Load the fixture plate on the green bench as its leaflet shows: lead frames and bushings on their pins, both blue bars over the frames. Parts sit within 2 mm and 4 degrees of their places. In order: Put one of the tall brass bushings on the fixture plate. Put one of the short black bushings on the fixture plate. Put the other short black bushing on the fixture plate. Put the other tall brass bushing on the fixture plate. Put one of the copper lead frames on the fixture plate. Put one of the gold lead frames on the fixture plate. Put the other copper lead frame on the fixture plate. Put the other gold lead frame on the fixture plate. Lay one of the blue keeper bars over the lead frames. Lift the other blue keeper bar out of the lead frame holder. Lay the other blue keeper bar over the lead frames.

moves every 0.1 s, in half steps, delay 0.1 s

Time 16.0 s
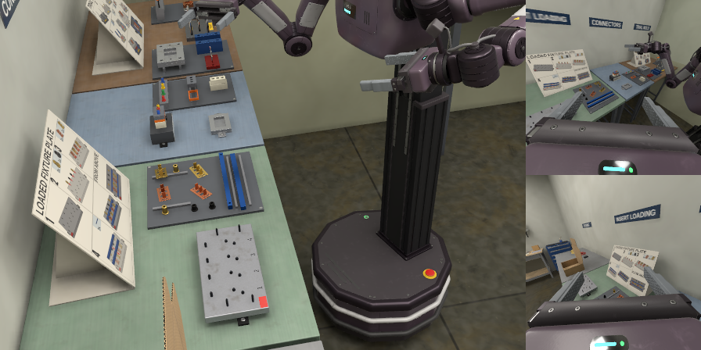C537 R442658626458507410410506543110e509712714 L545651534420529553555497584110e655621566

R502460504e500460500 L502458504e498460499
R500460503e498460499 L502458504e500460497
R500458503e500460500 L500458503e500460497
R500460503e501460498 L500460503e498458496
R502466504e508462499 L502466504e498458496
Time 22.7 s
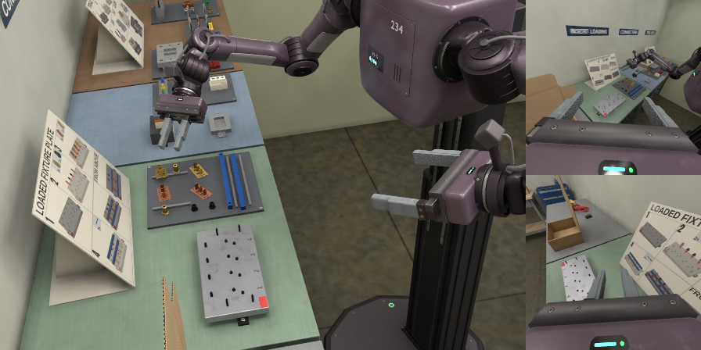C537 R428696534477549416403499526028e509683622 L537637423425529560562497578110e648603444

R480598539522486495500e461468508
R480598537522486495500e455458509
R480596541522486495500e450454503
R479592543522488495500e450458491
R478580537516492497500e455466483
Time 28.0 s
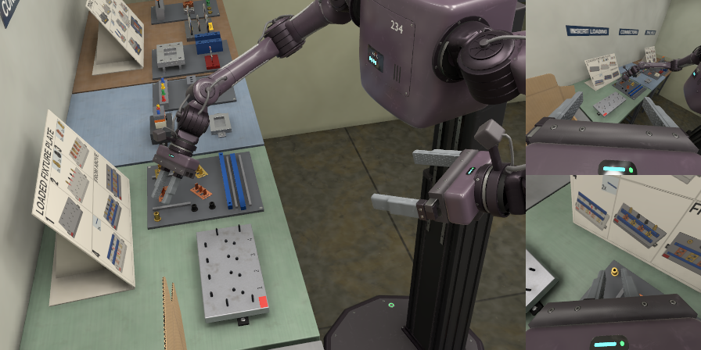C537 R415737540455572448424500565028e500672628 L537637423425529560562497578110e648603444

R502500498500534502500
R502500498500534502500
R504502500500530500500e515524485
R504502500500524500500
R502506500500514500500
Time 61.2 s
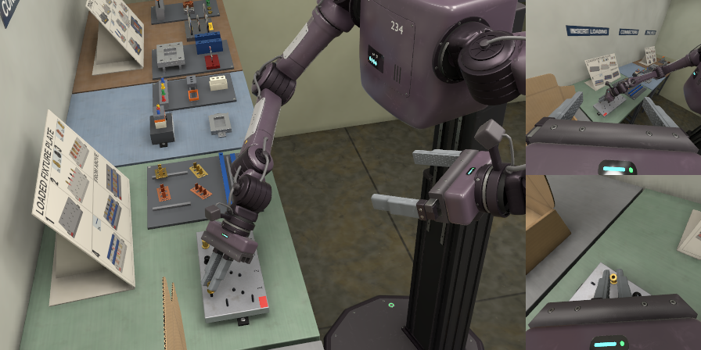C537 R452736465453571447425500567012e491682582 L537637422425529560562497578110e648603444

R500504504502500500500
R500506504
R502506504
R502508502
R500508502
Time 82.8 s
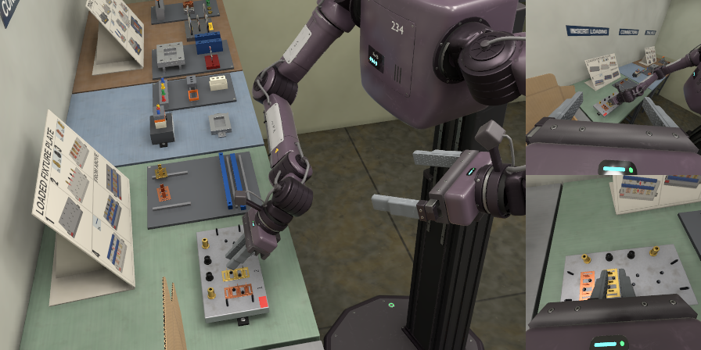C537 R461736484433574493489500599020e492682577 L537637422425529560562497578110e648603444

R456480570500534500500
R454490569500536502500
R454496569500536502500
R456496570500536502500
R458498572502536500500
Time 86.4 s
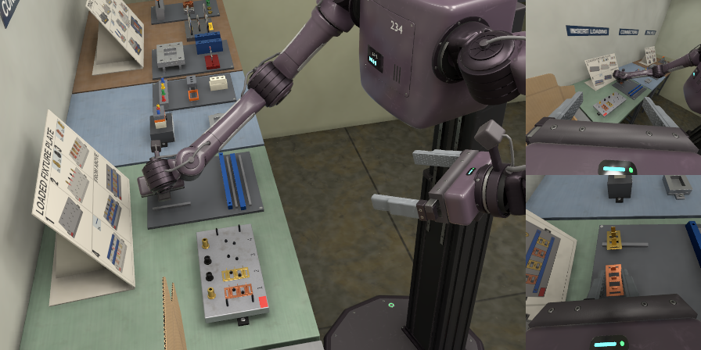C537 R411748565481572567596500527028e489680580 L537637422425529560562497578110e648603444

hold
hold
hold
hold
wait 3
R502476502
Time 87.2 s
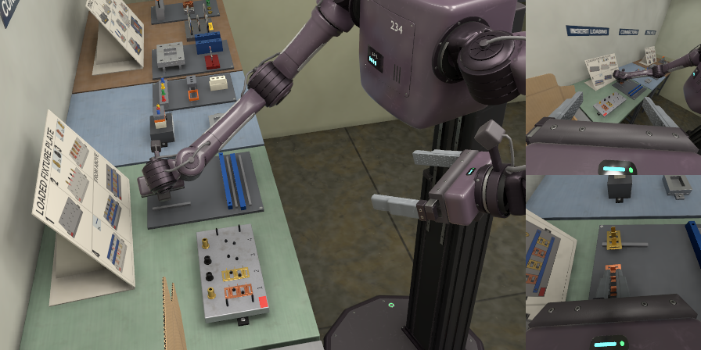C537 R411748565481571567596500527009e489680580 L537637422425529560562497578110e648603444

R502454500500498500500
R509440490500486500500
R519436475500474500500
R530448460500468500500
R539468450500466498500
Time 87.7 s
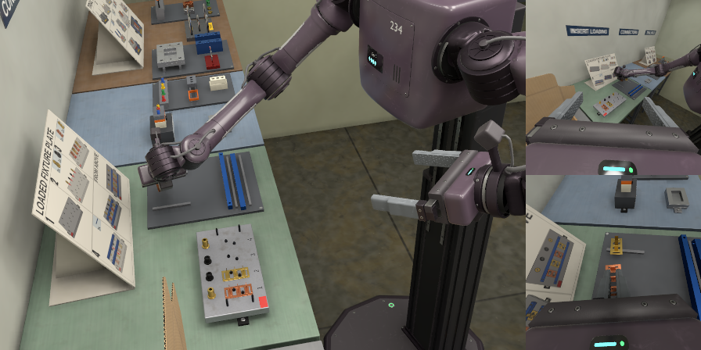C537 R413736562474572565593500538009e489680590 L536637422426529560562497578110e648603444

R541482442500466498500
R544492440500466500500
R544498440500464500500
R544498440500464500500
R546498441498466500500
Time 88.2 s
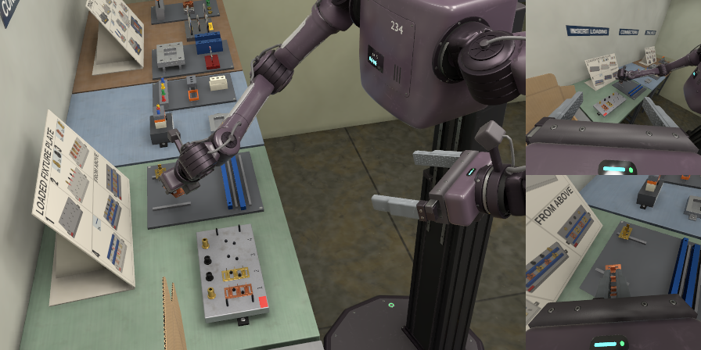C537 R425731545454572553575499566009e490680596 L537637422425529560562497578110e648603444

R546500439498466500500
R546500439500466498500
R544498438500466498500
R546498437498464500500
R548500439498464500500
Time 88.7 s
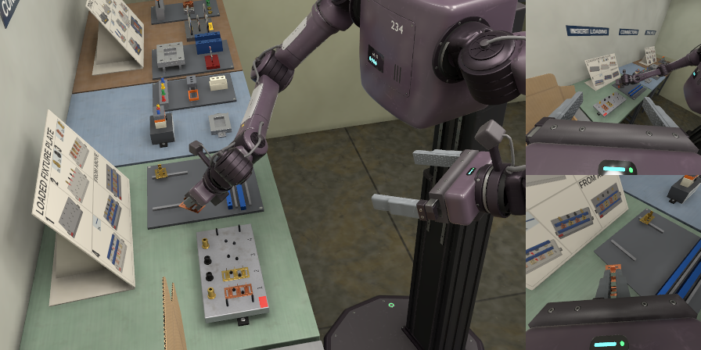C537 R437731528440572535549499587009e490680596 L537637422425529560562497578110e648603444

R548500439500464500500
R546500439500466500500
R546500437498466500500
R548502437498464500500
R550506439500464500500
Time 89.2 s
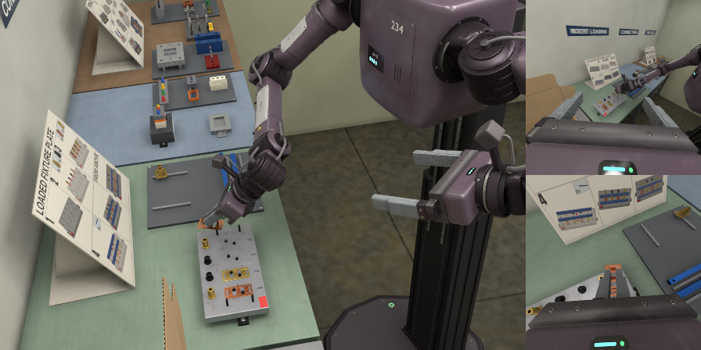C537 R450731510432572512517500599009e489680593 L537637422425529560562497578110e648603444

R547512443500466498500
R539522452500470498500
R528530468500476500500
R513530483498484500500e502504492
R504524496498492500500
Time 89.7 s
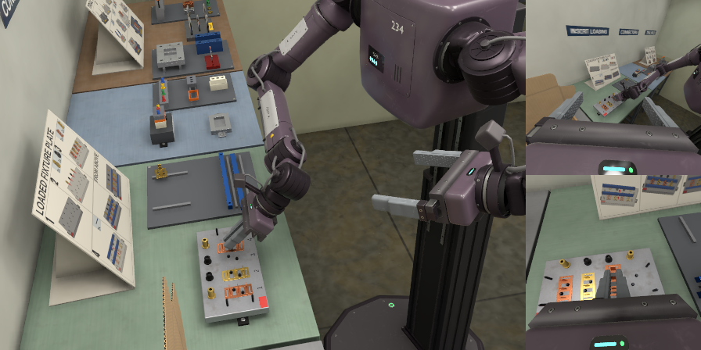C537 R461736495431572492487499599009e488679588 L537637422425529560562497578110e648603444

R502514504
hold
hold
R502498502
hold
R500500502
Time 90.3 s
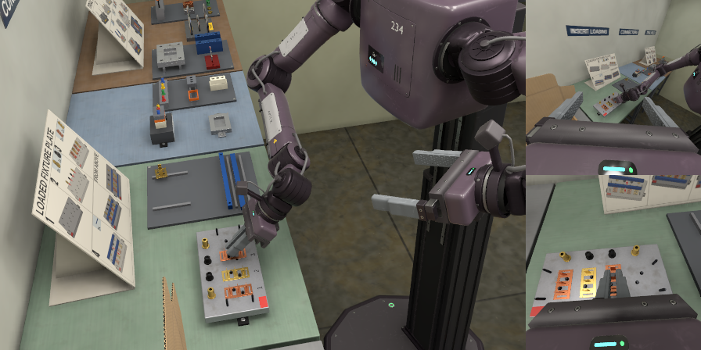C537 R461740494432572489484500599009e488680588 L537637422425529560562497578110e648603444

R500504502500500498500
R500508502
R500508502
R502510502
R502508502
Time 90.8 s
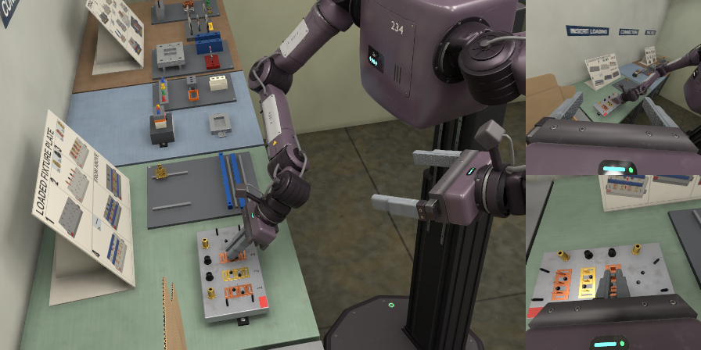C537 R461741494432573489484499599009e489680588 L537637422425529560562497578110e648603444

R502504502
hold
hold
R500498502500500500500
hold
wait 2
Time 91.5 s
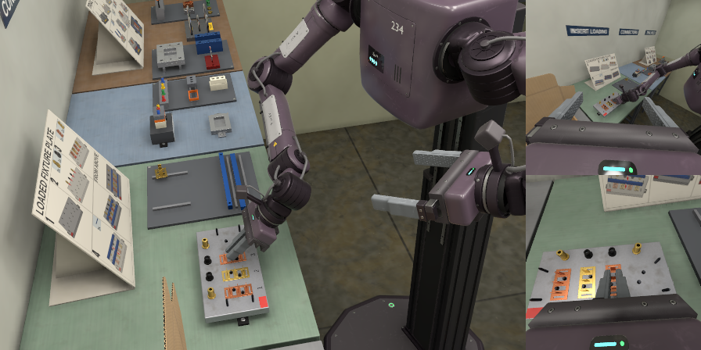C537 R461742494432572489484499599009e489680587 L537637422425529560562497578110e648603444

R502500502500500500511
hold
hold
hold
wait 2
R502496504
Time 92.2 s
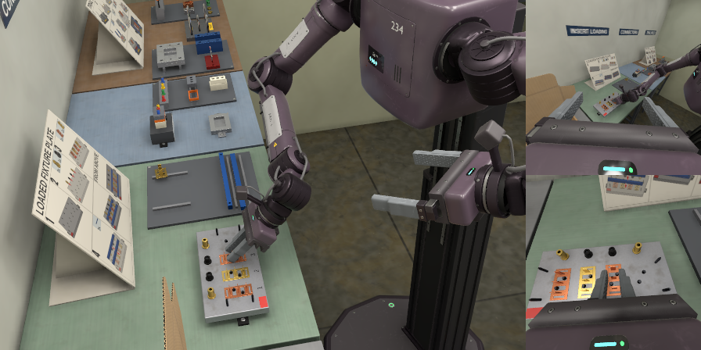C537 R461742494432572489484499599020e489680587 L537637422425529560562497578110e648603444

R500482506
R497464510
R484456529498510498500
R467460556498524498508
R456472574498532498500
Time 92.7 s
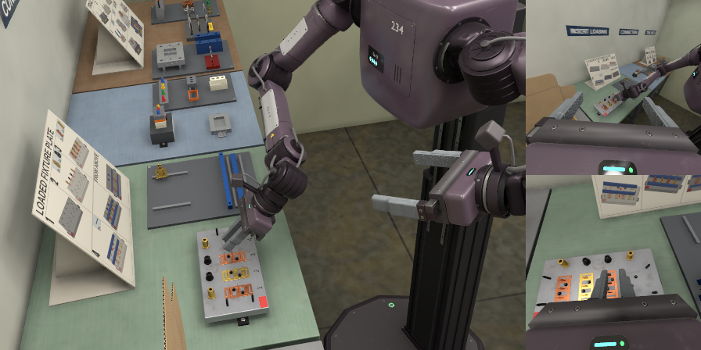C537 R458735498432573493490500599020e489680590 L537637422425529560562497578110e648603444

R453484577496534496500
R455494580496536496500
R455498580498536498500
R453498579498536498500
R453498579498536498500
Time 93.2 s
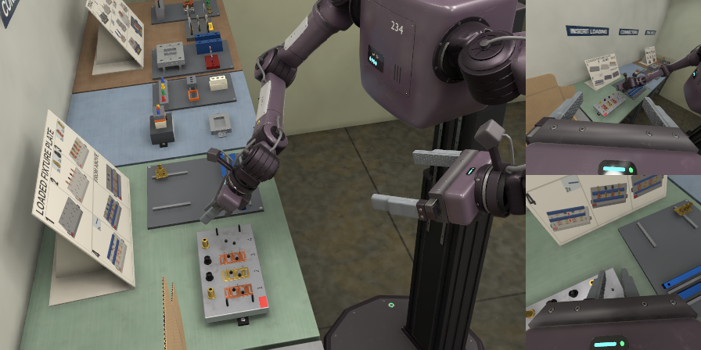C537 R445732519436575513523503597028e493681601 L537637423425529560562497578110e648603444

R455500582498536498500
R455500580496534496500
R457498578496534496500
R457498578498536498500
R455500578498536498500
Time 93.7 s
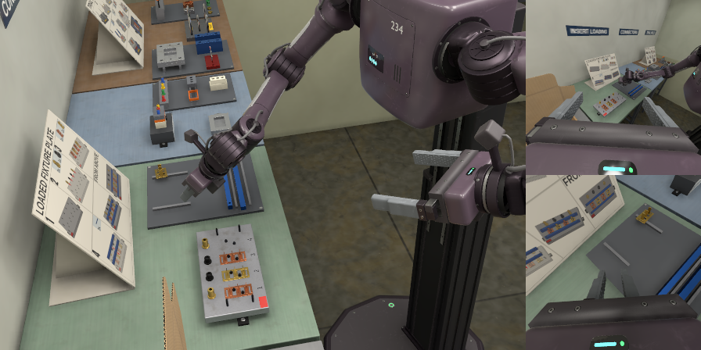C537 R433732541446578531554504584028e498684606 L537637423425529560562497578110e648603444

R455500578498536498500
R457500578498536496500
R457498578496536496500
R457498578496534498500
R457500578498534498500
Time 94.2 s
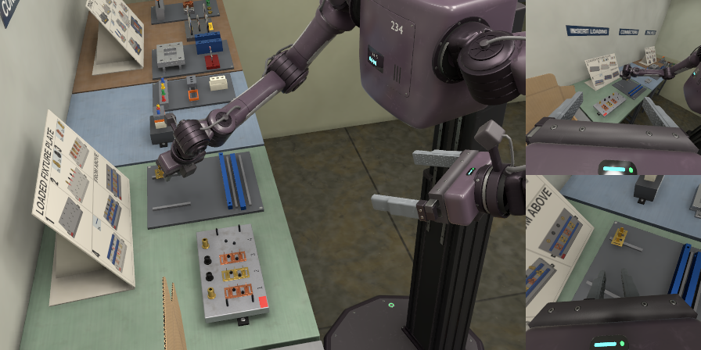C537 R420732562462581545580503560028e500686606 L537637422425529560562497578110e648603444

R459502576498534498500
R460506574498536498500
R464514564498532498500
R471520552498526498500
R484524535498518498500
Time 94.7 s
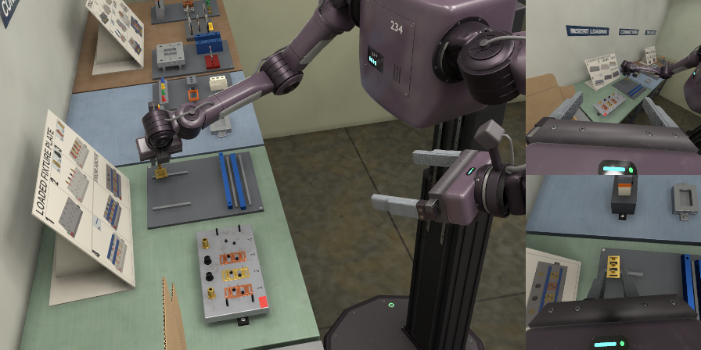C537 R409735581481583553595502532028e496684601 L536637423425529560562497578110e648603444

R495524516498510500500
R502516502
hold
R502500502
hold
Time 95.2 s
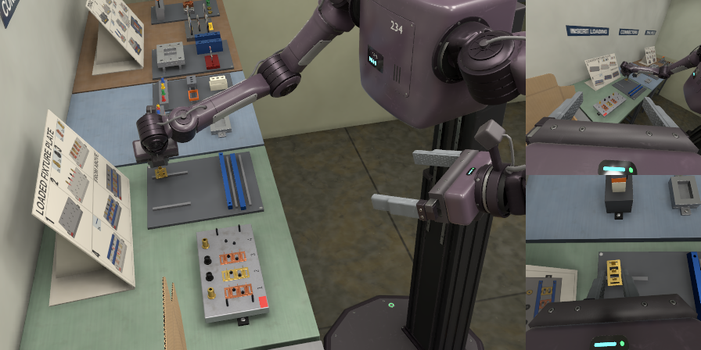C537 R408739584485583553597502526028e495684598 L537637422425529560562497578110e648603444

hold
R500508508
R497522514
R497528516e497502484
R497526516502500500500
R499520512
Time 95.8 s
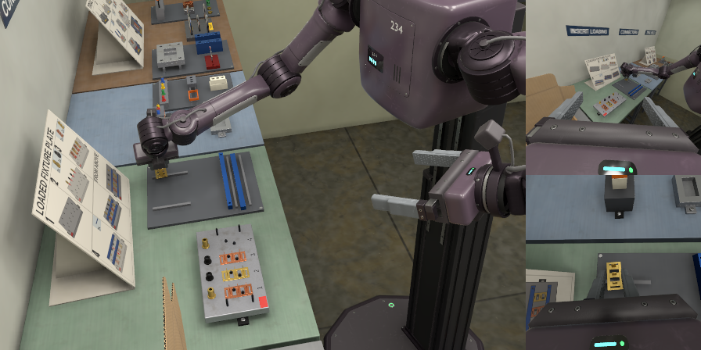C537 R407743586485583553597501526028e495684596 L537637423425529560562497578110e648603444

R500512508
R502506506
R502502504
hold
R502498502500500500472
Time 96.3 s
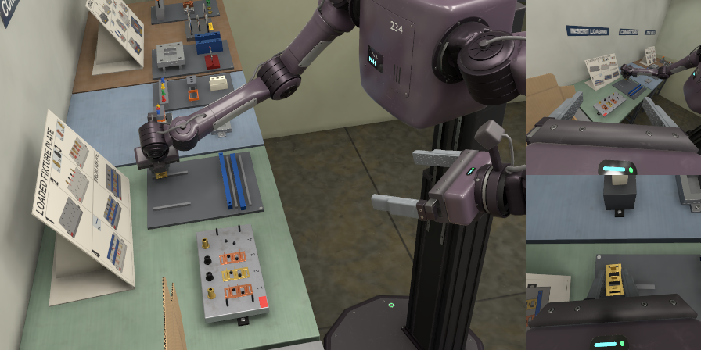C537 R406747588485583554597501526028e495684595 L537637423425529560562497578110e648603444

hold
hold
hold
hold
hold
hold
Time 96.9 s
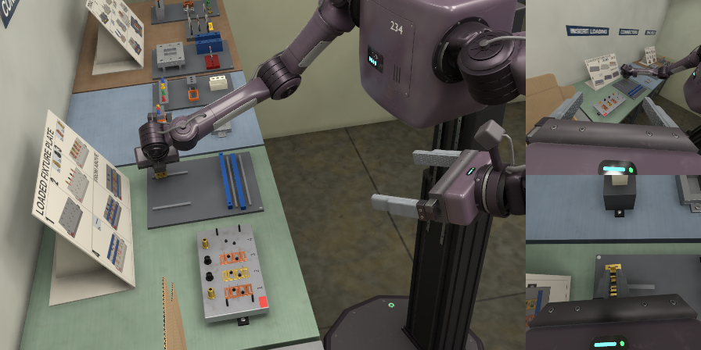C537 R407747588485583554597501526009e495684595 L537637423425529560562497578110e648603444

hold
R502478502
R502454498500496502500
R511440483500484502500
R524438465502474502500
R537452450502468502500
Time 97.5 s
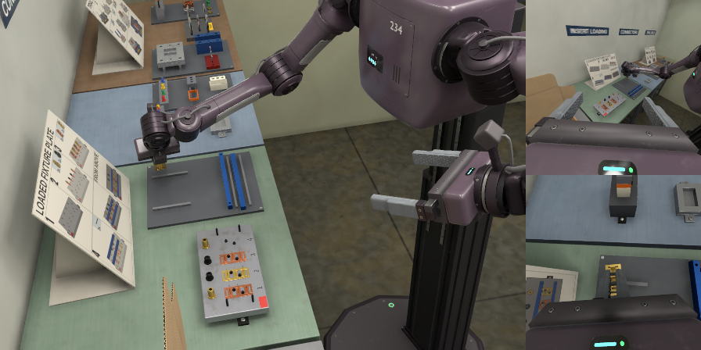C537 R408737585479582553594502534009e496684600 L536637423426529560562497578110e648603444

R544472438502466502500
R546488433504466502500
R544496432504466504500
R546500433502464502500
R546498433502464502500
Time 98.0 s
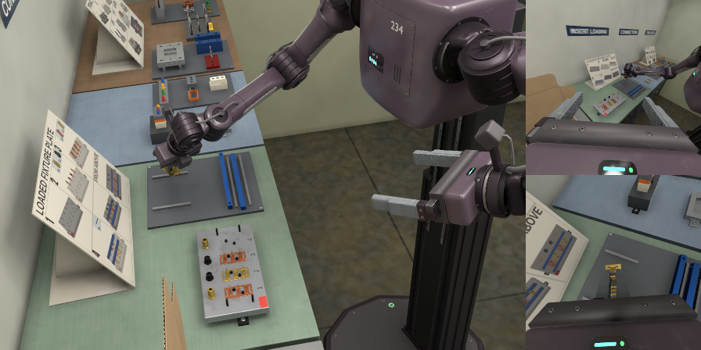C537 R420731566460580545578503563009e501685609 L537637422425529560562497578110e648603444

R546498433502466502500
R546500431502466504500
R546500431502464504500
R548498431502464502500
R548498431502464502500
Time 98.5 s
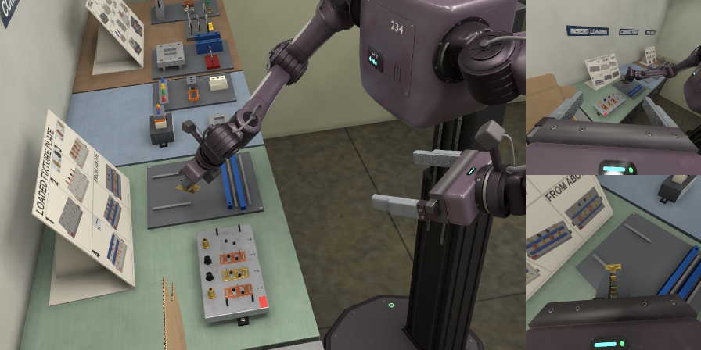C537 R433731547445577531552503585009e500683612 L537637422425529560562497578110e648603444

R548500431502464502500
R548498431502466502500
R548498431502466502500
R548500431502464504500
R548502431502464504500
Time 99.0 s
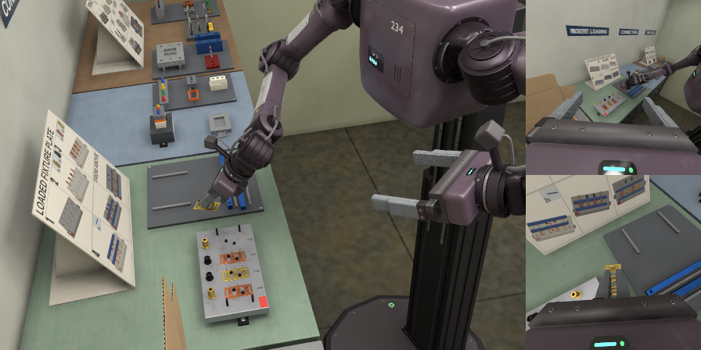C537 R446731527435575512521502598009e495680610 L537637422425529560562497578110e648603444

R548506431502466502500
R550512433502466502500
R541522444502470502500
R528530462500476502500
R515530481500484500500e499500488
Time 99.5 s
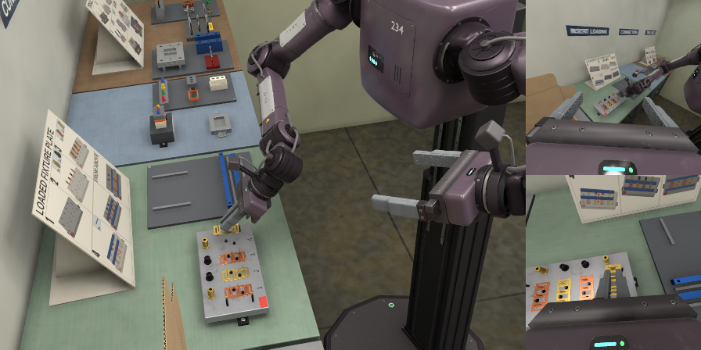C537 R458735509432573494490499599009e488677602 L537637422425529560562497578110e648603444

R504524496500492500500e504504496
R504516504500496500500
hold
R500498502
hold
hold
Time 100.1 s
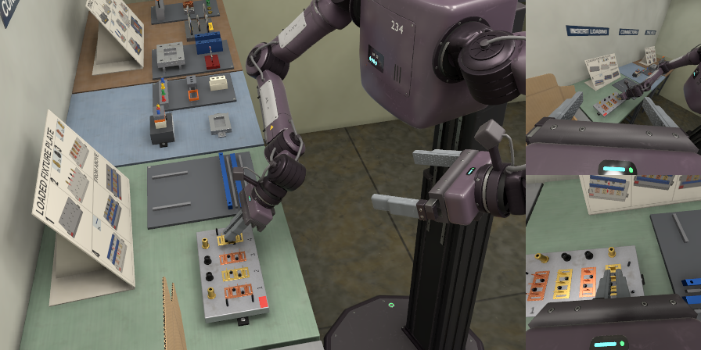C537 R459740507432573489484499599009e488677600 L537637422425529560562497578110e648603444

R502500502
R500502502
R500506502
R500510502
R502510502
R502508502
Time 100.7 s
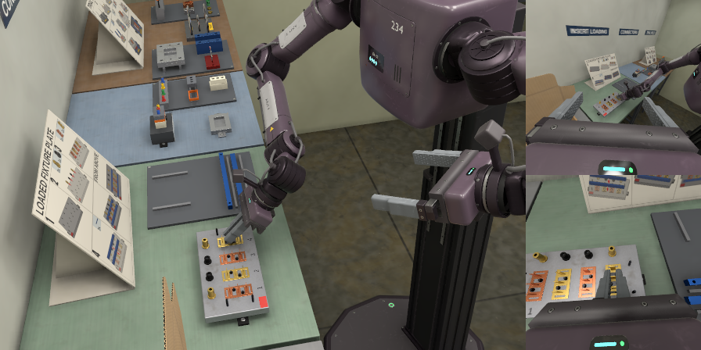C537 R459741507432573489484499599009e488677599 L537637422425529560562497578110e648603444

hold
hold
hold
R502502502500500498511
hold
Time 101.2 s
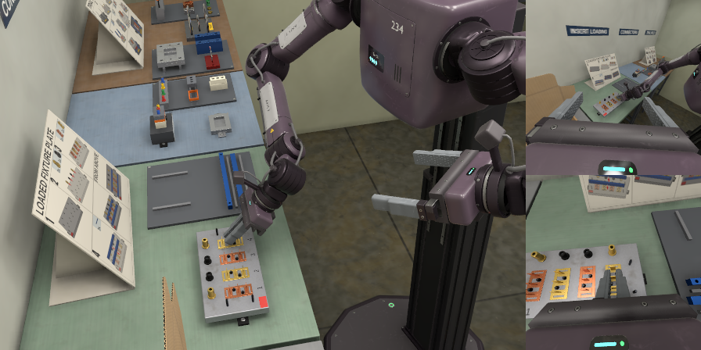C537 R459742507432573489484499599009e487677599 L537637422425529560562497578110e648603444

hold
hold
hold
hold
R500486506
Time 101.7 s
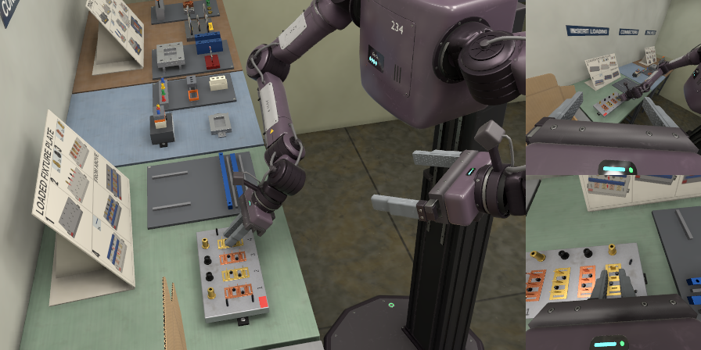C537 R459743507433573489484499599020e488677599 L536637422425529560562497578110e648603444

R499462510
R499454522498490500500
R496460542498476502500
R491470556498466502500
R490482560498464502500
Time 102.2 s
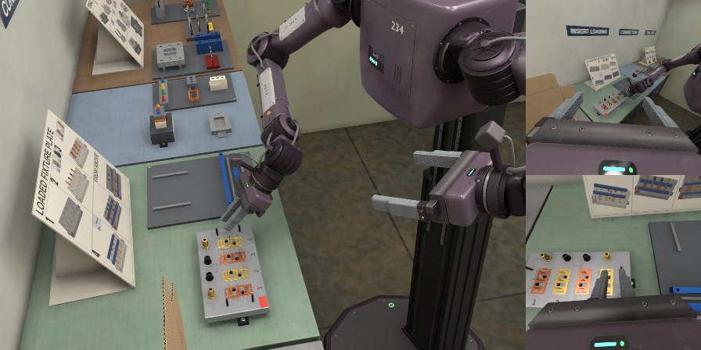C537 R458734513434573481472500596020e488674609 L537637422425529560562497578110e648603444

R492492560498462502500
R493494558498462500500
R495498558498462500500
R497500558498462502500
R494498560498464502500
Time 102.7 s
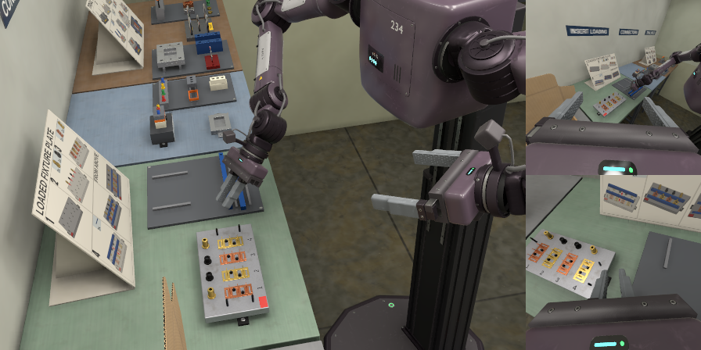C537 R456732529445572457439501580020e492657633 L537637422425529560562497578110e648603444

R496498562498464500500
R496500562498462500500
R494500560498462502500
R494498560498462502500
R496498560498462500500
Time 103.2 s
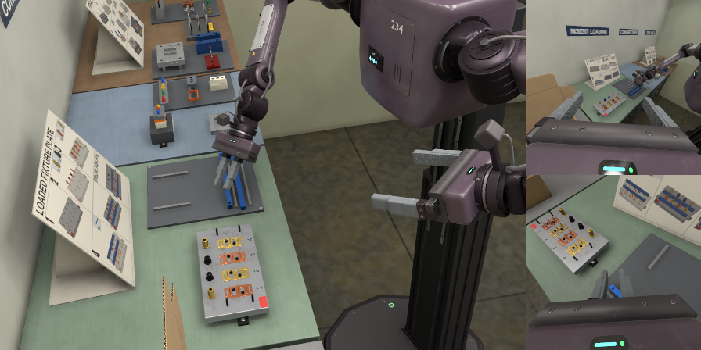C537 R454732545462570440415501553020e500641646 L537637423425529560562497578110e648603444

R498500562498462500500
R498500562496462500500
R496500562496462502500
R496500562498464502500
R498504562500464500500
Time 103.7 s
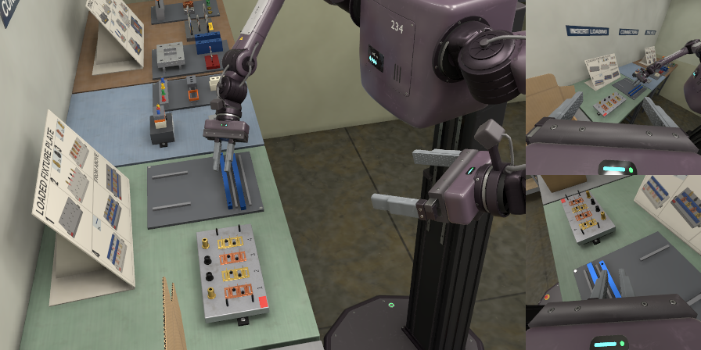C537 R453732563486568428402501520020e504632650 L536637423425529560562497578110e648603444

R498510560500462500500
R499516554498464502500
R499522544498470502500
R502526528498478500500
R503528512500486500500
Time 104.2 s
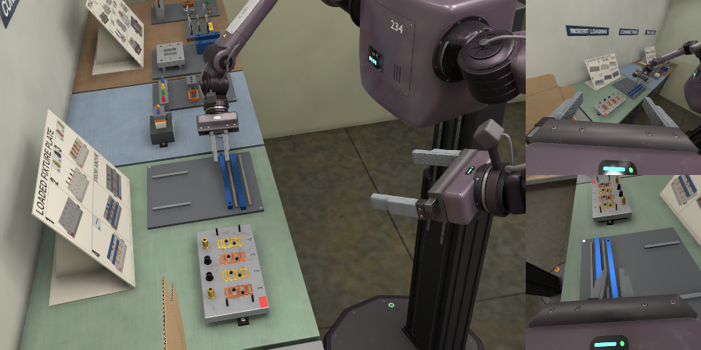C537 R452736577508568427401500488020e502635649 L536637423425529560562497578110e648603444

R504522504500492500500
hold
hold
R502498500
hold
hold
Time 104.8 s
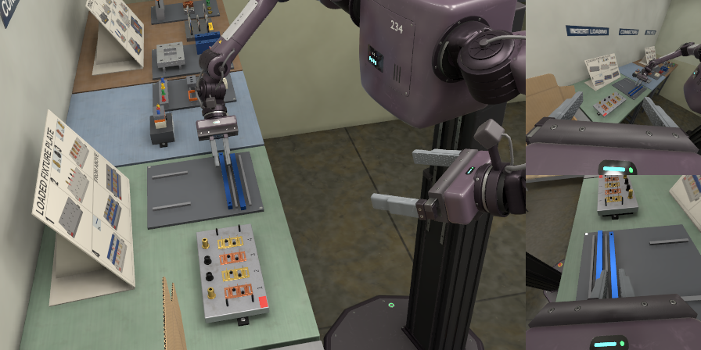C537 R453740578512567427401500483020e499639646 L537637423425529560562497578110e648603444

R503512490
R505522482
R507524480502502500500
R505522482
R505516486
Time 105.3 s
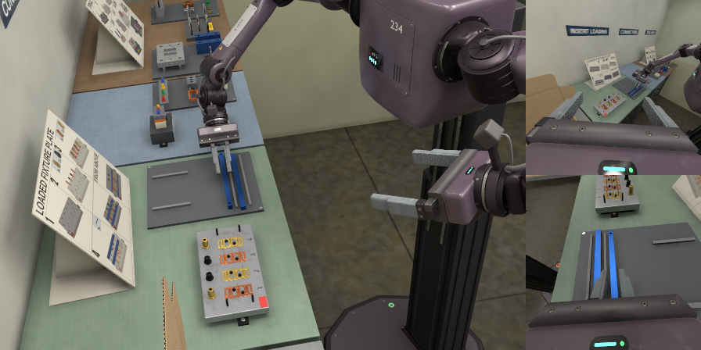C537 R453744574512568427401500484020e498641645 L536637423425529560562497578110e648603444

R504510492
hold
R502500500
R502498500500500500480
hold
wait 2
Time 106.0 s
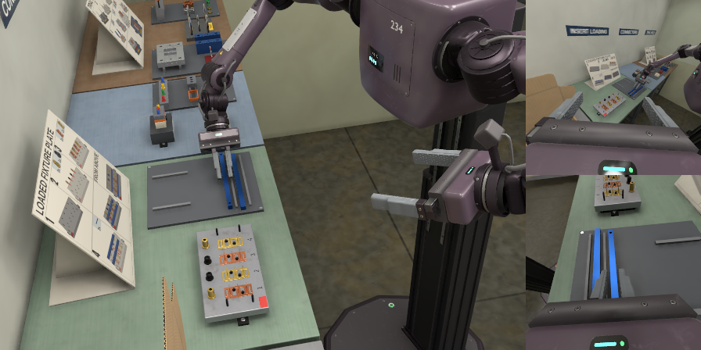C537 R454746572512568428401500484020e497643644 L536637423425529560562497578110e648603444

hold
hold
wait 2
R502474500
R500450496
R502432472
